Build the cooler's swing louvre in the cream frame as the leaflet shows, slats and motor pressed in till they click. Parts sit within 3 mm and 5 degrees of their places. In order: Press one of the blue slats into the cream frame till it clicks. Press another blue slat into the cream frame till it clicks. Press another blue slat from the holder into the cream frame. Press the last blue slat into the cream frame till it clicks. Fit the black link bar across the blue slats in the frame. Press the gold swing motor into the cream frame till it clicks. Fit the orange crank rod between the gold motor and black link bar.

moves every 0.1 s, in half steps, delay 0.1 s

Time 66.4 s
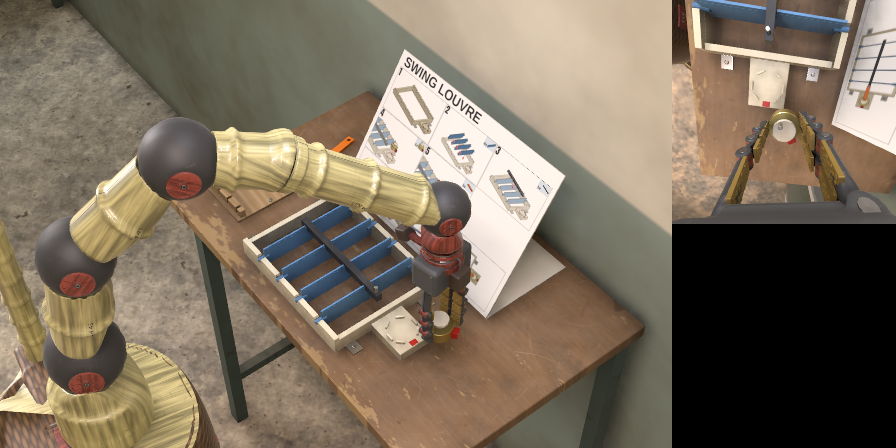C548 R530871527500600500572500569048e439752508

R463494510500538500500
R463496510500538500500
R463498510502536502500
R467496511502536502500
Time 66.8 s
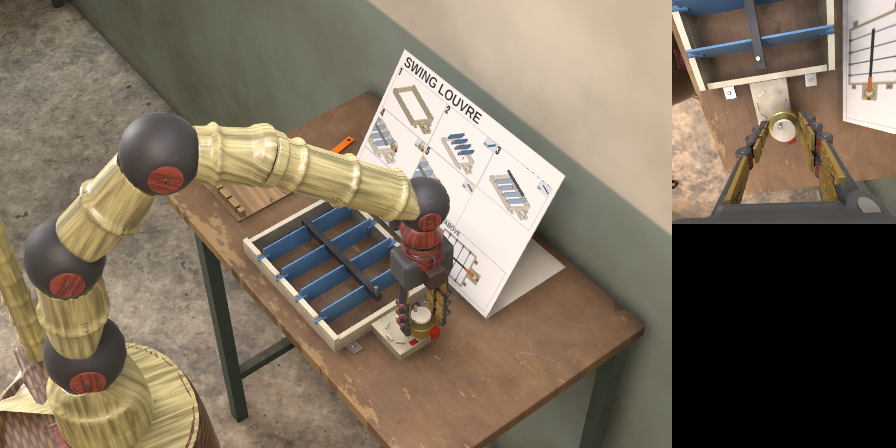C548 R523871529500600499587500549048e434750508

R469498509500534500500
R473500509500530500500
R477504506500520500500
R486504503500512500500
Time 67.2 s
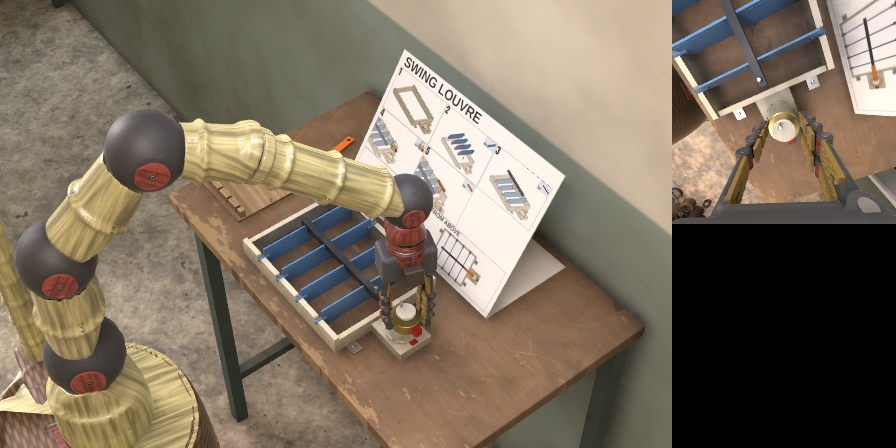C548 R516871532499600500597501524048e429748508

R494502499500506500500
R498498500
hold
hold
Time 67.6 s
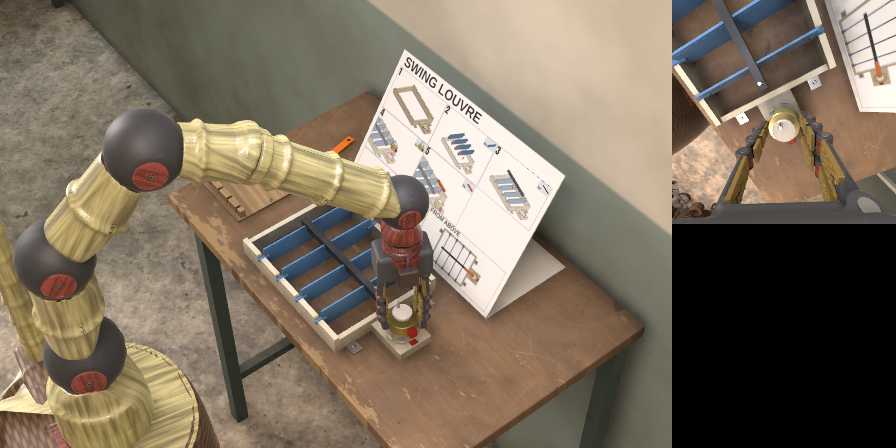C548 R515872532499600499598501520048e429748508

hold
hold
R498496498
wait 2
R500498498
hold
R498496498
R498500500
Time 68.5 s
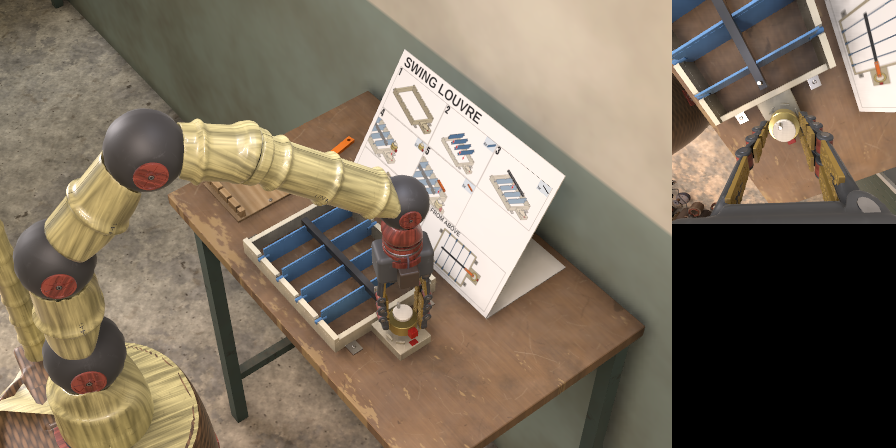C548 R515872532499600499598501521048e429748508

R500508500
R500514502
R500512500
R498508500
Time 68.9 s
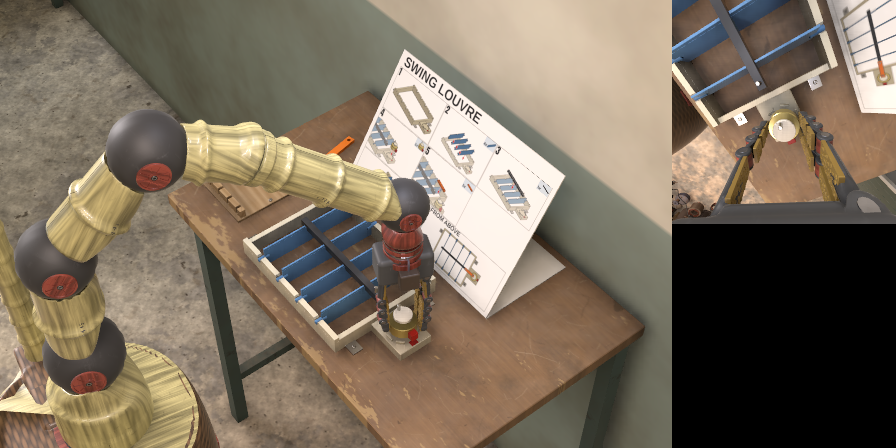C548 R516874532499600499598501521048e430749509

R498506498
R498506500
hold
hold
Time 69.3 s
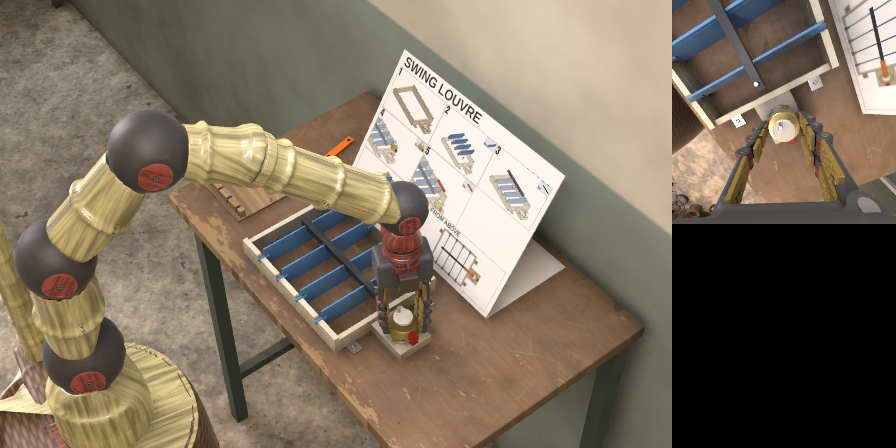C548 R516876532500600499598500521048e430749509

R496498500
R496492500
hold
R498494498
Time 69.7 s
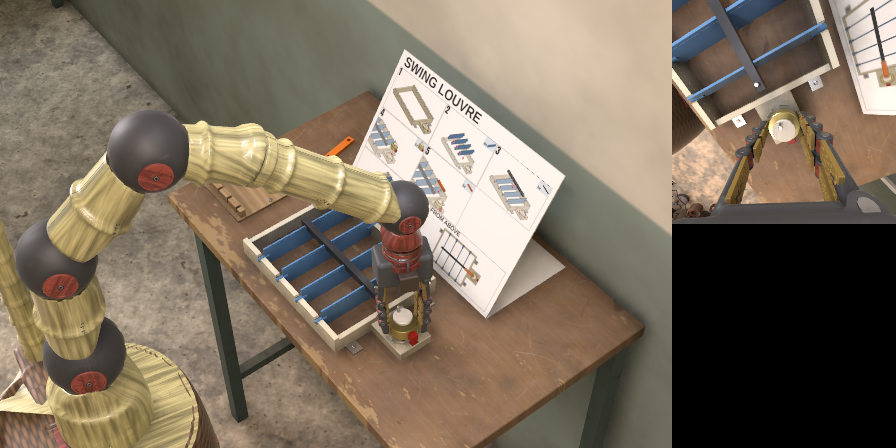C548 R515875532500600499598501521048e430749509

R496500498
R498502500
R498502500
R498502500
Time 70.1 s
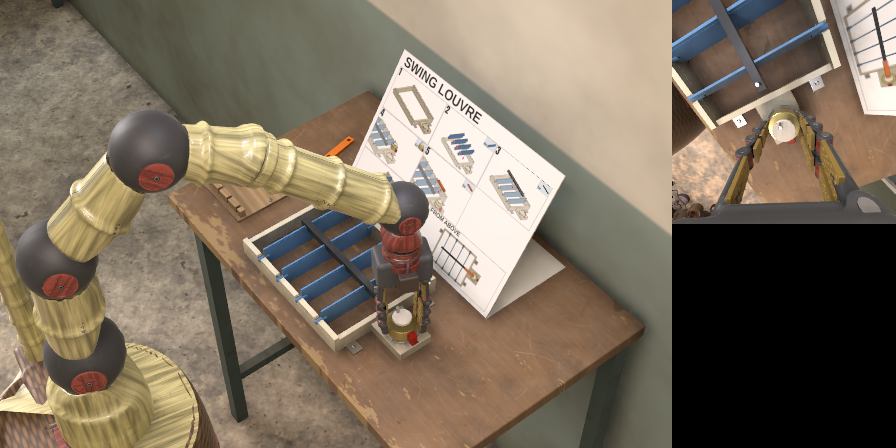C548 R515876532499600499598501521048e430749509

hold
hold
R500498498
hold
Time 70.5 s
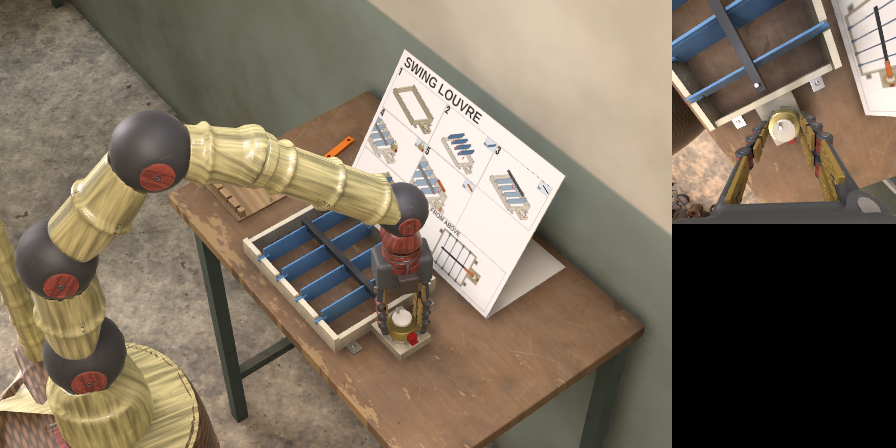C548 R515877532499600499598501521048e431749509

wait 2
R498502500
R498506500
R498510500
R498516500
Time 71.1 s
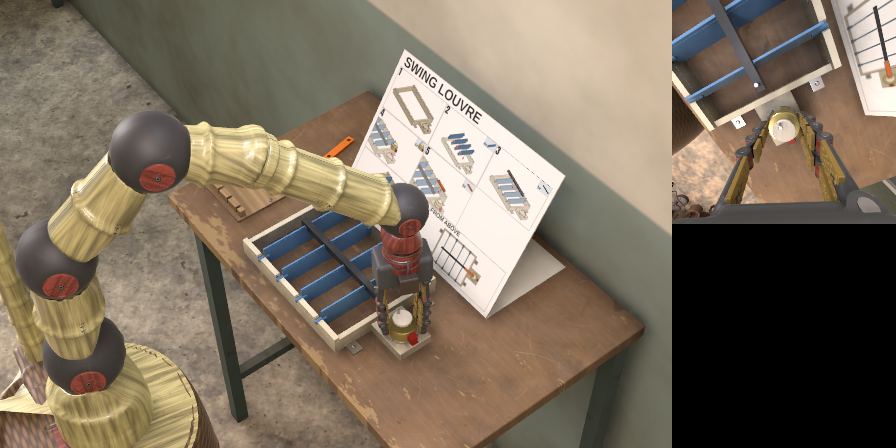C548 R515877532500600500598501521048e431749509

R498520500
R498524500
R498530498
R498532500
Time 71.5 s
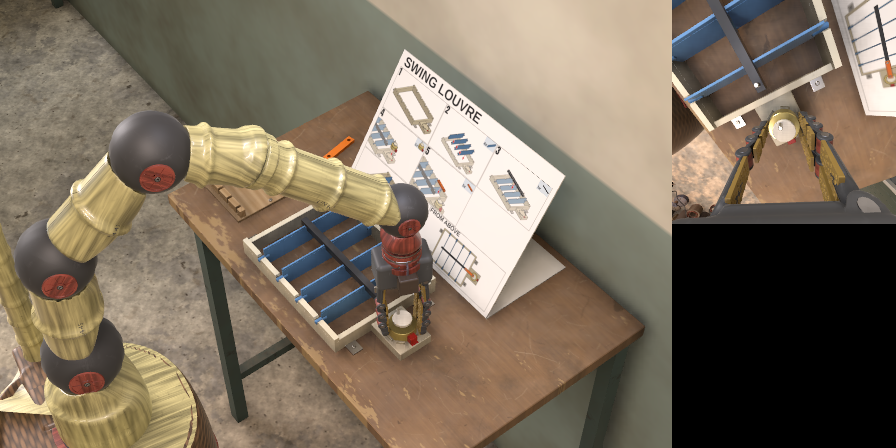C548 R515877532500600500598501521048e432750509

hold
hold
hold
R498512498502500500512
R498498498502500500516
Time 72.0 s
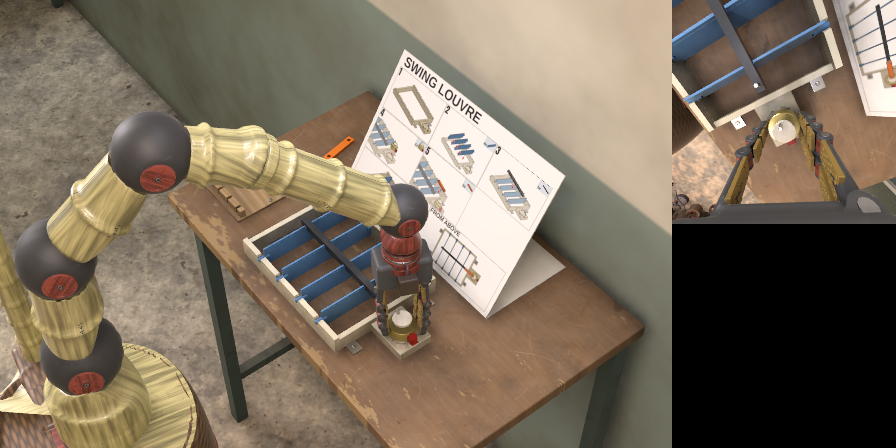C548 R515877532500600499598500521048e432750509

R498494498
hold
hold
hold
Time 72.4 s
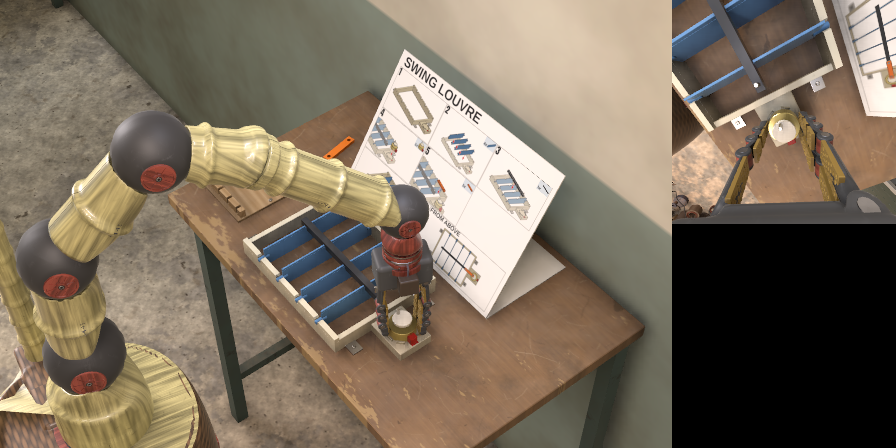C548 R515877532499600500598501521050e431750509

hold
hold
hold
R498494500
R498474500
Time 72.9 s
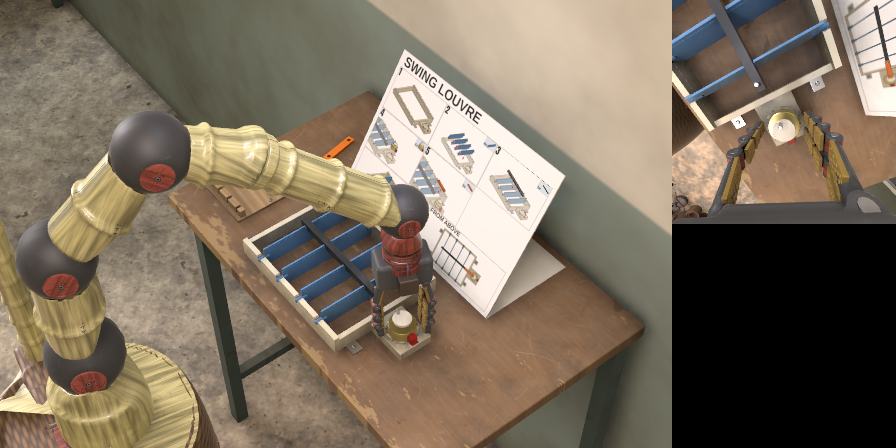C548 R515877532499600500598500521064e431749509

R498450502500498500474
R494424516500492500500
R491412533500482500500
R487424553498472500500
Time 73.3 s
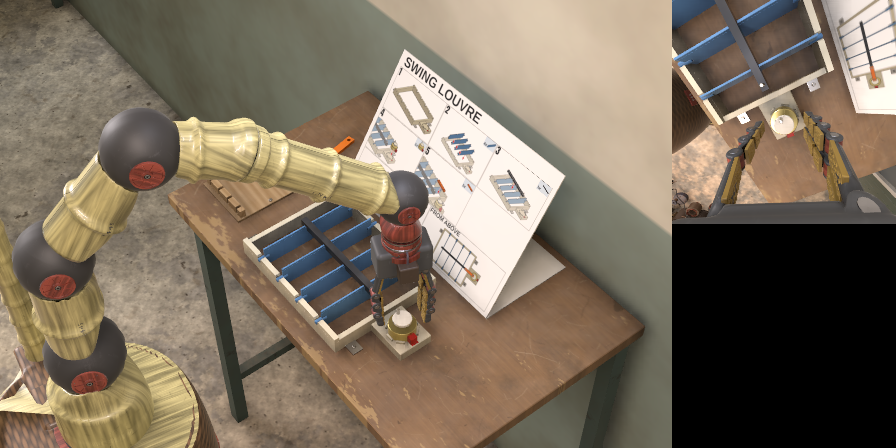C548 R515868533500600500597500523064e426747508

R483446567500466500500
R483468573500462502500
R485480573500460502500
R485488571502460500500
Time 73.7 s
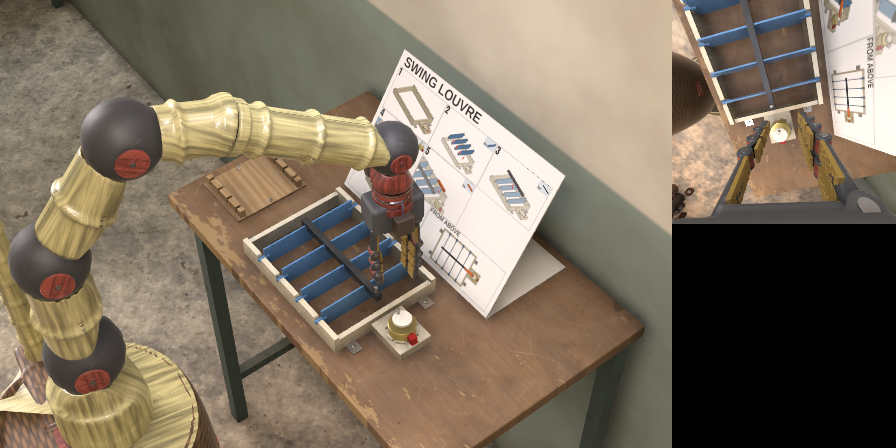C548 R512855547500600499589500545041e422744511

R483492571502462500500
R481496570502462500500
R483498573502460500500
R485496571502462500500
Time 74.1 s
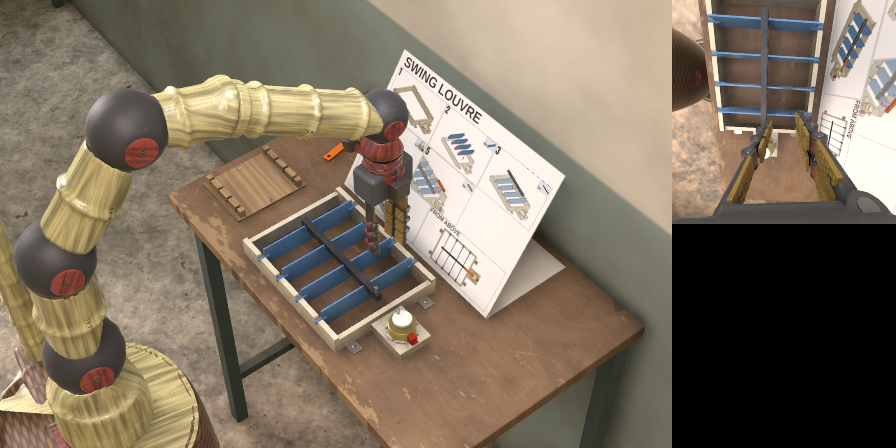C548 R509854562500600499572501569038e423745516

R483498571502462500500
R483498571502462500500
R483498569502462500500
R483496569502460500500
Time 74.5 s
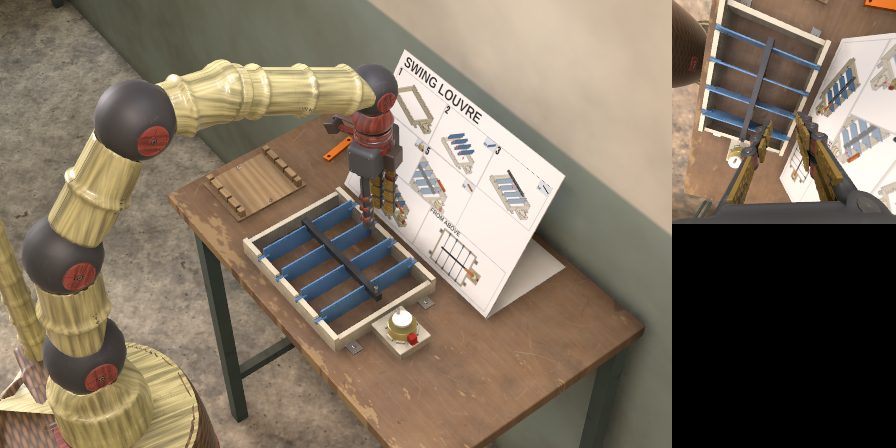C548 R505854578500600500550500587038e424747522

R483496571500460500500
R485496571500462500500
R485496571502462500500
R483496569502462500500
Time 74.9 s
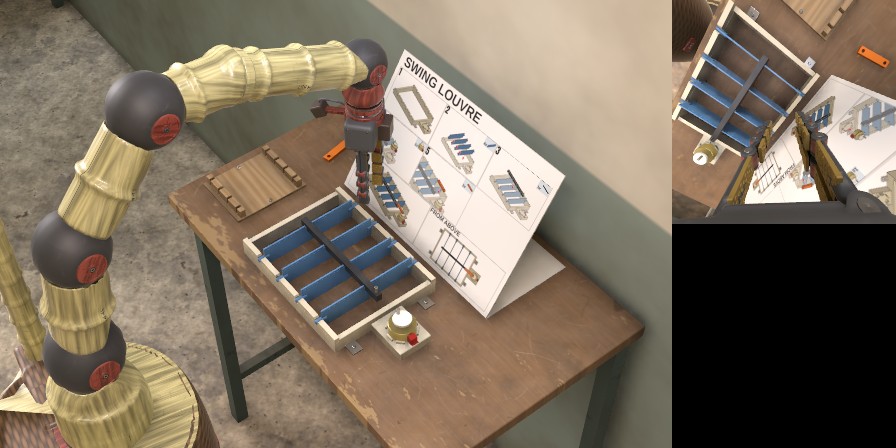C548 R502854594500600499522501597038e427749529

R483496569502462500500
R483496571502462500500
R483496571502462500500
R483498569502462500500
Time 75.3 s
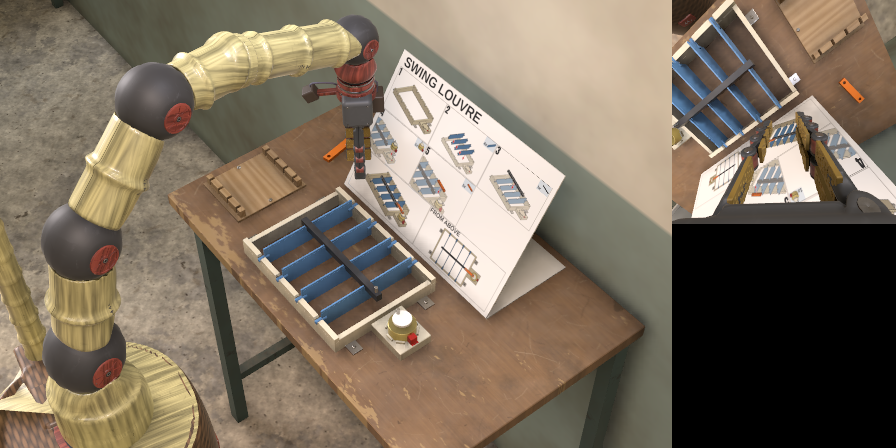C548 R499854609500600499494500600038e428752537

R483498569502460500500
R483498571500460500500
R485498571500462500500
R483502569502462500500
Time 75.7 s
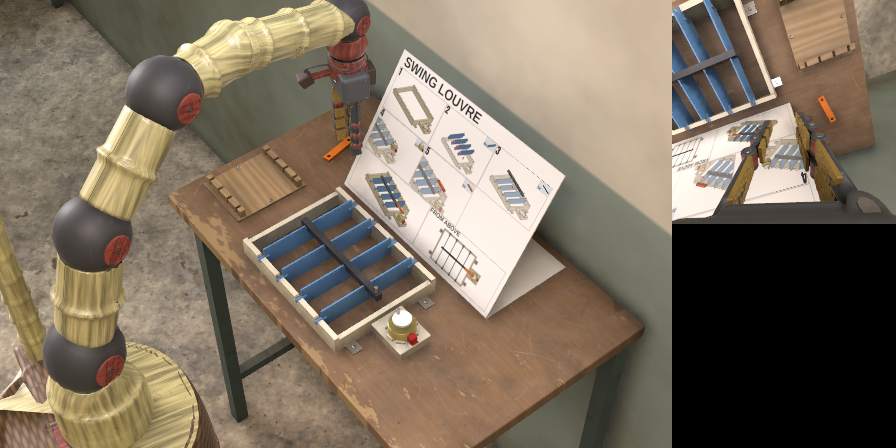C548 R495854625499600499465500594038e430757547

R483506569502462500500
R483514569502462500500
R483526569502462500500
R486544557502468500500
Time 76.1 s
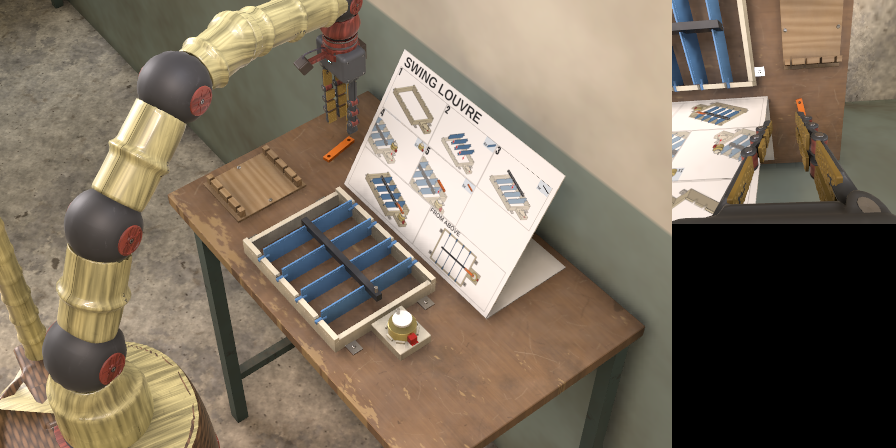C548 R492856639499600499443500582038e432764557

R490554543502476500500
R494548521500488500500
R497532506
R498514498502498498500
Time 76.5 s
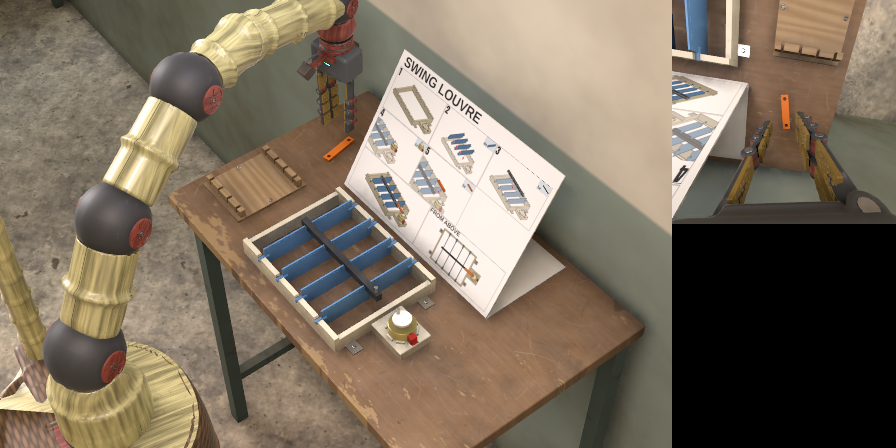C548 R490867651499600499427500568038e434771565

hold
R498496496502500500500
hold
R500502498
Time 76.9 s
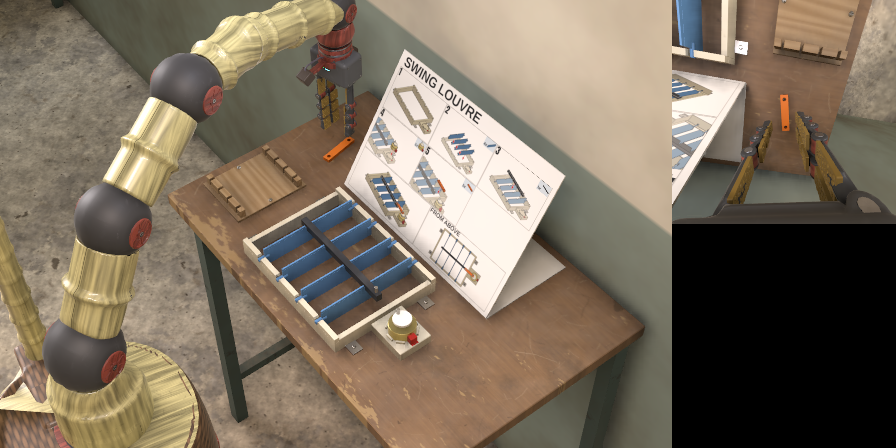C548 R489870651499600500426500567038e434772565

R496522498
R492546497
R494556497
R498548498500500500471
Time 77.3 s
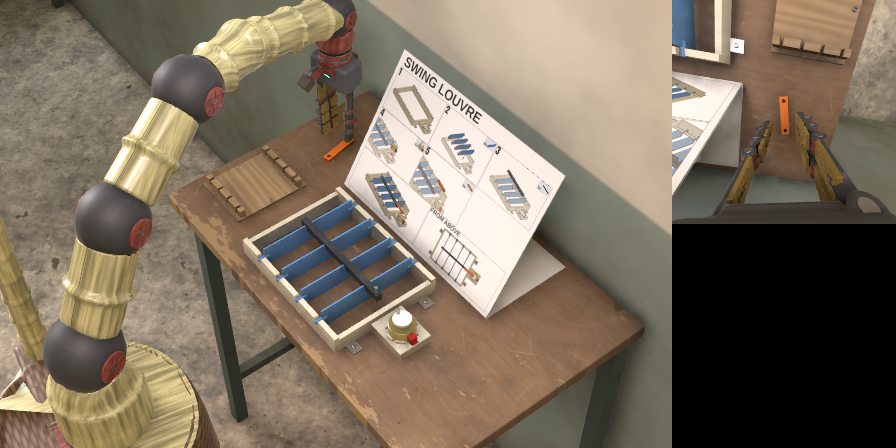C548 R489875651499600500426499568038e434773566

R498534498
R498520498
hold
hold
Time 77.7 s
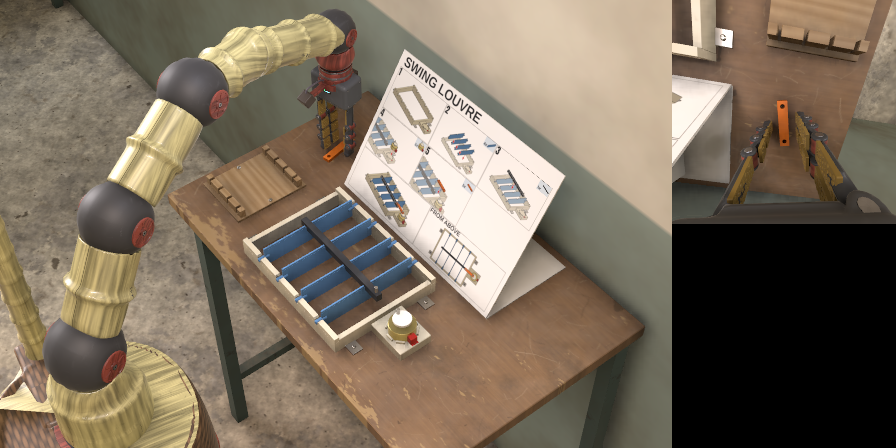C548 R489884651499600499426500568038e435776568

hold
R500496498500500500478
hold
hold
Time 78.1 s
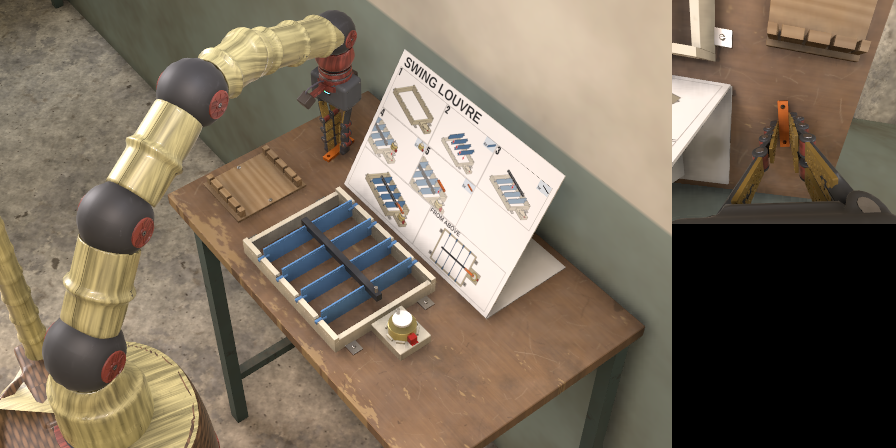C548 R489884651499600499426500568016e435776568

hold
hold
hold
hold
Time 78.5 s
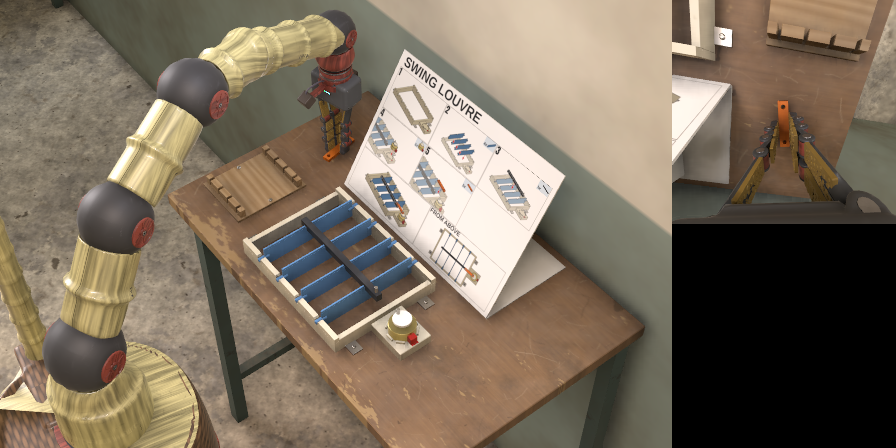C548 R489884651499600499426500568015e435776568

hold
hold
R498496496
hold
hold
R500496496
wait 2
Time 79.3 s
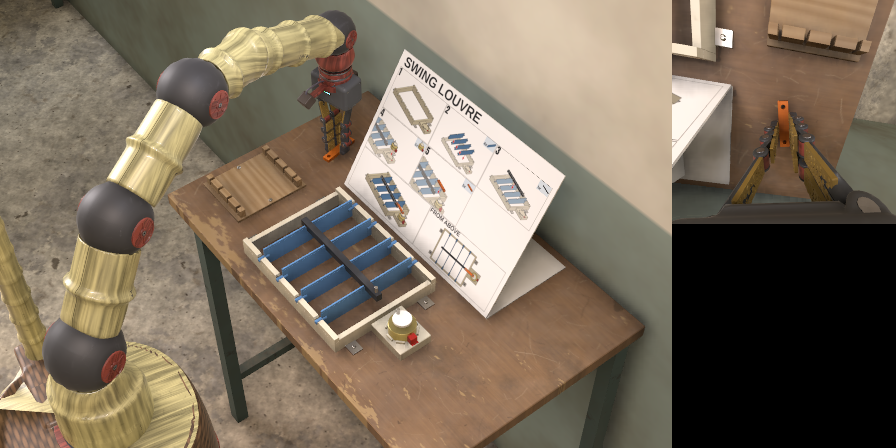C548 R489884650499600499426500568015e435776568

R498476498
R498452496500498500500
R501420486502496500500
R503404472500492500500
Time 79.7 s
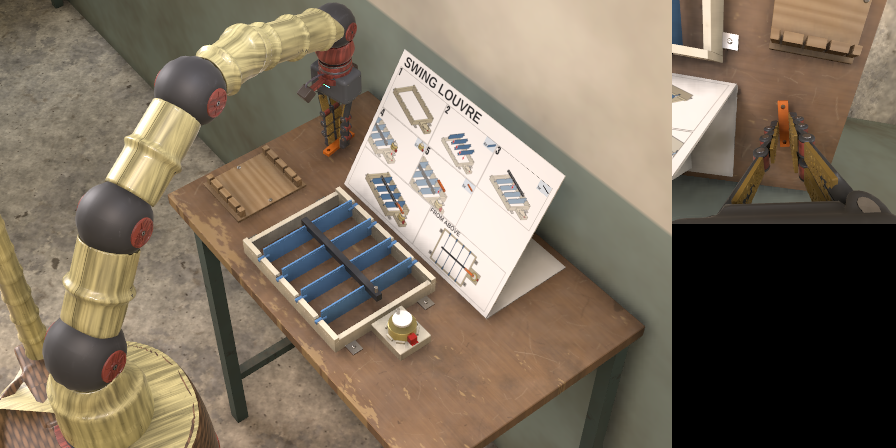C548 R489878650499600500426500567015e435774567

R507402450500484500500
R511416431500476500500
R515440411500470500500
R518460399498464500500
